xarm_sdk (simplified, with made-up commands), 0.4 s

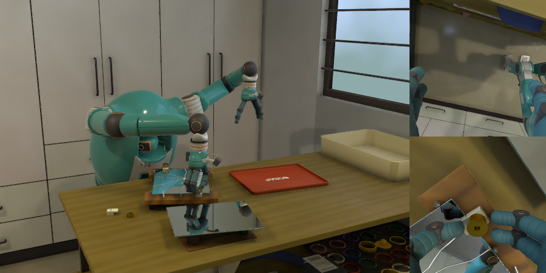R 657 -142 65, 0 -1 -100, 42 -91 1, 29, tips 0 -24 129, 12 23 131, -12 23 130. L 270 450 171, -1 0 -100, 0 -100 0, 126, tips 0 75 145, 12 -74 147, -12 -74 147. Base. Camera 1816 -1011 640, -76 59 -26, 61 79 0
right.set_servo_cartesian([657.0, -141.6, 64.9, 179.3, 0.0, 25.1])
right.set_gripper_position(198)
right.move_thumb(0.0, -23.7, 129.2)
right.move_index(11.5, 22.9, 131.1)
right.move_middle(-11.5, 22.7, 130.3)
left.set_servo_cartesian([269.8, 449.8, 170.6, -179.9, 0.4, 0.0])
left.set_gripper_position(850)
left.move_thumb(0.0, 75.1, 145.4)
left.move_index(11.5, -74.0, 146.6)
left.move_middle(-11.5, -74.0, 146.6)
base.move(0.0, 0.0, 0.0)

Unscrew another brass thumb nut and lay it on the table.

right.set_servo_cartesian([657.5, -140.7, 64.8, 179.9, -0.8, -26.7])
right.set_gripper_position(195)
right.move_thumb(0.0, -23.6, 129.2)
right.move_index(11.5, 23.0, 131.0)
right.move_middle(-11.5, 22.0, 130.2)
left.set_servo_cartesian([269.6, 449.7, 170.8, -179.9, 0.4, 0.0])
